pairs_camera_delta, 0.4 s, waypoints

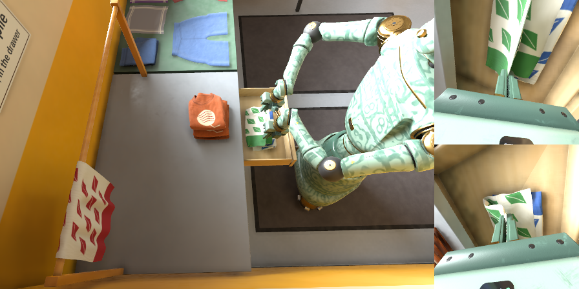R 246 -186 1318, -32 37 87, 95 13 30, 4. L 246 -42 1255, -34 36 87, 94 12 31, 3. Base. Camera 1896, -1 -41 -91

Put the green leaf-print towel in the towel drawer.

R: position x=+17 y=+8 z=+18 rotation rx=+0.3 ry=+1.7 rz=-0.8 grip=-1 | L: position x=+16 y=+8 z=+17 rotation rx=+0.0 ry=+1.7 rz=-0.8 grip=-3 | base forward=+0 left=+0 turn_left=+0.0
